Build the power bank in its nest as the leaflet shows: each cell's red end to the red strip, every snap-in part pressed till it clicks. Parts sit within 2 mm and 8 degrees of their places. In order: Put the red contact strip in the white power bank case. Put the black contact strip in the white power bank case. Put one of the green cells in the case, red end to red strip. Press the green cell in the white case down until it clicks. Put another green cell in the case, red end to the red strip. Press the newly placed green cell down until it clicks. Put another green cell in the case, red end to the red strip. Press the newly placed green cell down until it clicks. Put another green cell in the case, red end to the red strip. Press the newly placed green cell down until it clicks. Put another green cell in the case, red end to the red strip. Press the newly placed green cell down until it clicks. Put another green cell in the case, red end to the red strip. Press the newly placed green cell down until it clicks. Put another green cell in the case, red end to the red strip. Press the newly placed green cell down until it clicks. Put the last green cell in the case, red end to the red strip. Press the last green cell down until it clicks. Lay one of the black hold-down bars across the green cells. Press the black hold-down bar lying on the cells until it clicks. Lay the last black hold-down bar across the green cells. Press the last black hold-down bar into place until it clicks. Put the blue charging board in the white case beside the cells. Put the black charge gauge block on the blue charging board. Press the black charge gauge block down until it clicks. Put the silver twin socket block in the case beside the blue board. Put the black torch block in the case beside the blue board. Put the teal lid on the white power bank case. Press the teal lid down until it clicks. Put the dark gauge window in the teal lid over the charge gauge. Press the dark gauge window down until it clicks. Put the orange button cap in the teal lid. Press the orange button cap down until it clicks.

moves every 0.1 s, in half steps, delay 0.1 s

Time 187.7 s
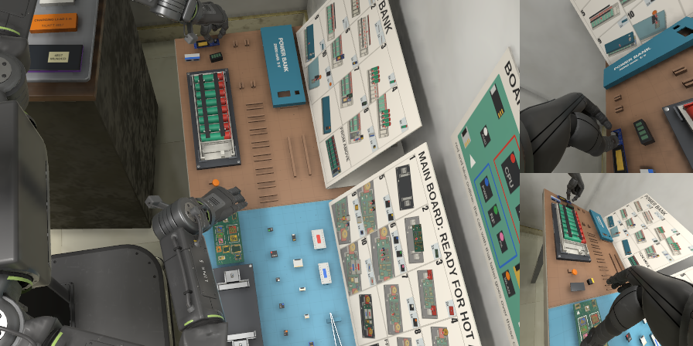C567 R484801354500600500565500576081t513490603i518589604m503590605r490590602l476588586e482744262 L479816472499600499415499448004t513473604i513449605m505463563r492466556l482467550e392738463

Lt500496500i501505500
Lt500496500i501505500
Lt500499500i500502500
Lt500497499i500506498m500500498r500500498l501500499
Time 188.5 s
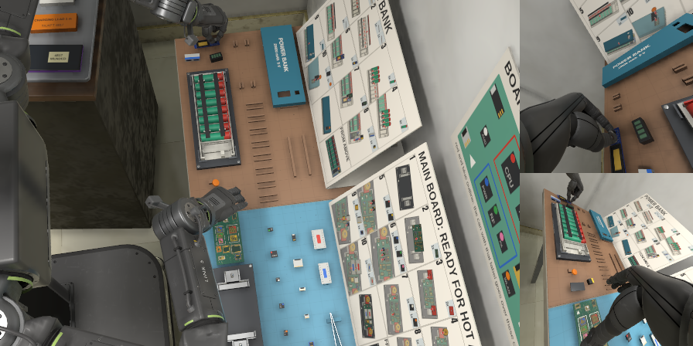C567 R484801354500600500565500576081t513490603i518589604m503590605r490590602l476588586e482744262 L479817472499600499415499448000t512469605i514454606m505463560r492466554l482467549e392738463

Lt501495498m500500498r500499498
hold
L499496498
L499490498
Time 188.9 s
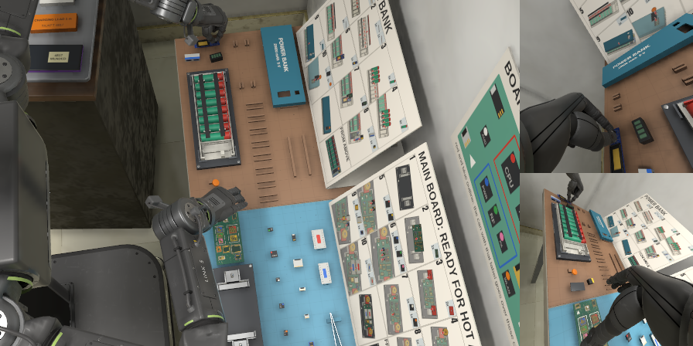C567 R484801354500600500565500576081t513490603i518589604m503590605r490590602l476588586e482744262 L479817472499600499415499448000t513468604i513454606m505463558r492466552l482467547e392738463

L499482498
L499478498
L498482496
L498488496
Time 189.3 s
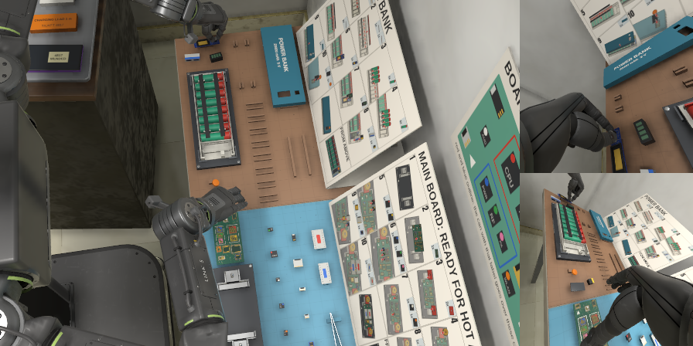C567 R484801354500600500565500576081t513490603i518589604m503590605r490590602l476588586e482744262 L479815472499600499415499448000t513468604i514454606m505463558r492466551l482467547e391737463

hold
L499496498
hold
hold
L498476496
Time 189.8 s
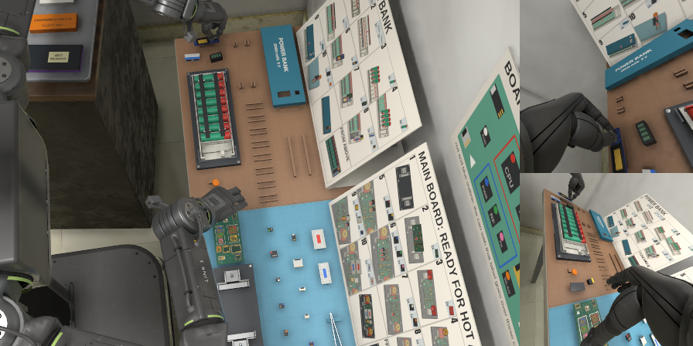C567 R484801354500600500565500576081t513490603i518589604m503590605r490590602l476588586e482744262 L479814472499600499415499448000t513468604i514454606m505463558r492466551l482467547e391737463

L498454492
L501442471501502497500
L504444443501504497500
L509460403498506496500
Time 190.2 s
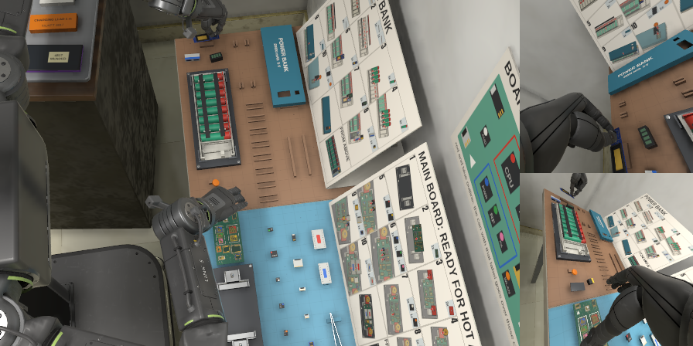C567 R484801354500600500565500576081t513490603i518589604m503590605r490590602l476588586e482744262 L479808470500600499415500448000t513468604i514454606m505463558r492466551l482467547e389736463

L515476373498508496500
L516488353498508496500
L516494344498508496500e554506501
L515494342497508495500e566506499
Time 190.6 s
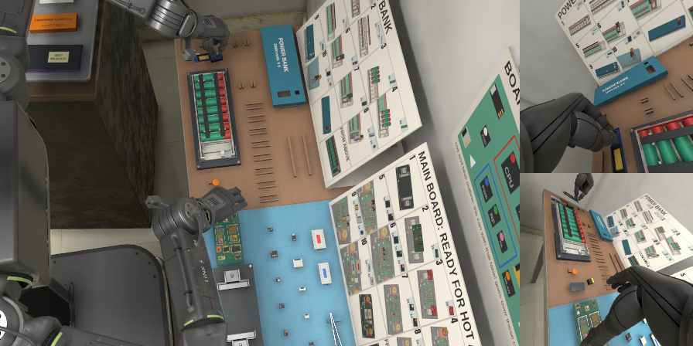C567 R484801354500600500565500576081t513490603i518589604m503590605r490590602l476588586e482744262 L482804451502600499413501451000t513468604i514454606m505463558r492466551l482467547e390736463

L515494342497508495500e582506494
L517494341499510494500e593508491
L515496342499510494500
L515496346497510495500
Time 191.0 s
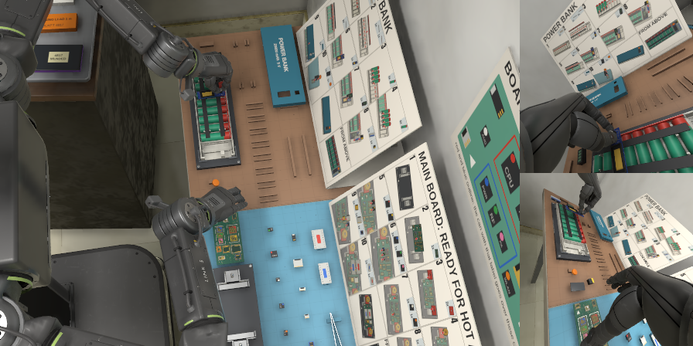C567 R484801354500600500565500576081t513490603i518589604m503590605r490590602l476588586e482744262 L484803426505600498411503455000t513468604i514454606m505463558r492466551l482467547e402737462

L512496354498508496500
L511496384498506496500
L507500417
L504516452
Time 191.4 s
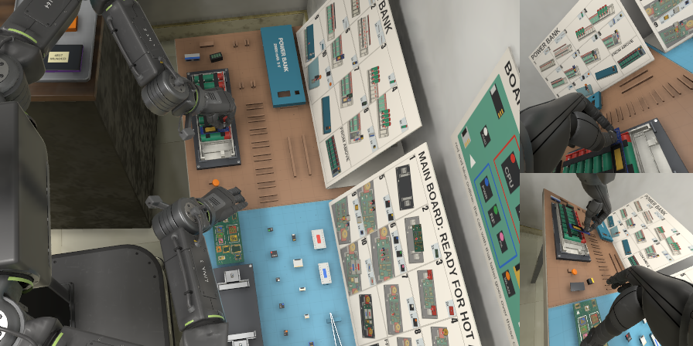C567 R484801354500600500565500576081t513490603i518589604m503590605r490590602l476588586e482744262 L487803404507600497409505459000t513468604i514454606m505463558r492466551l482467547e419741457

L500532476
L499544489e517518490
L498546496e512516492
L499534498
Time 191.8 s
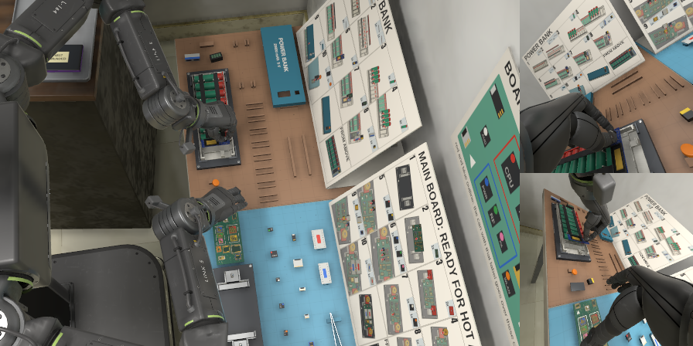C567 R484801354500600500565500576081t513490603i518589604m503590605r490590602l476588586e482744262 L487808400507600497409505459000t513468604i514454606m505463558r492466551l482467547e424744455

hold
hold
hold
hold
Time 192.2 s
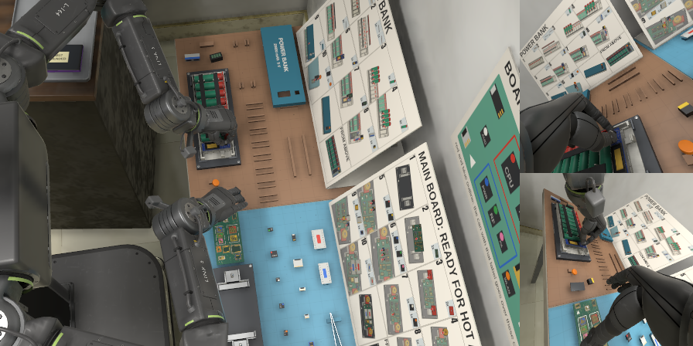C567 R484801354500600500565500576081t513490603i518589604m503590605r490590602l476588586e482744262 L487811400507600497409505460000t513468604i514454606m505463558r492466551l482467547e425745454

L497498499501504497500
L497498499503506496500
hold
L497500499
L497506499
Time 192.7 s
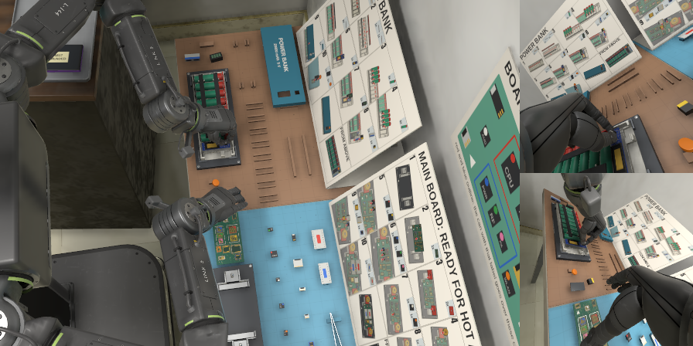C567 R484801354500600500565500576081t513490603i518589604m503590605r490590602l476588586e482744262 L487811400509600498408507462000t513468604i514454606m505463558r492466551l482467547e425745454

L499512498
hold
L499506498
hold
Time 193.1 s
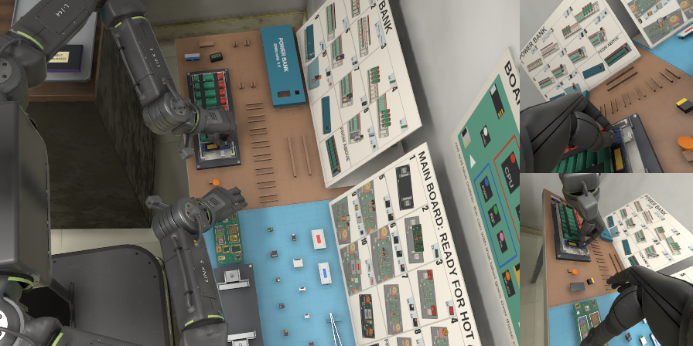C567 R484801354500600500565500576081t513490603i518589604m503590605r490590602l476588586e482744262 L487813400509600498408507462000t513468604i514454606m505463558r492466551l482467547e425746454

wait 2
L497500499502500499500
L499502498504498498500
hold
L499504498
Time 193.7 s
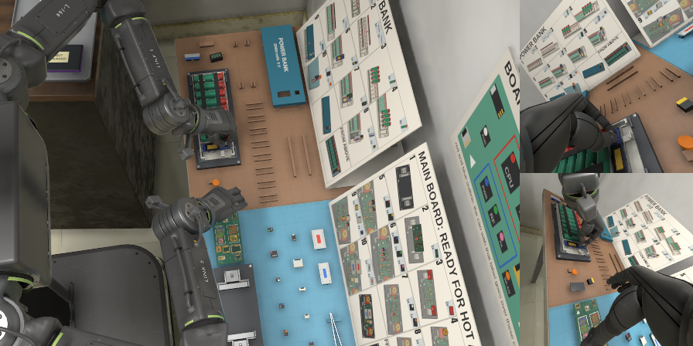C567 R484801354500600500565500576081t513490603i518589604m503590605r490590602l476588586e482744262 L487814400509600499408508462000t513468604i514454606m505463558r492466551l482467547e425746454

hold
L497504499
hold
hold
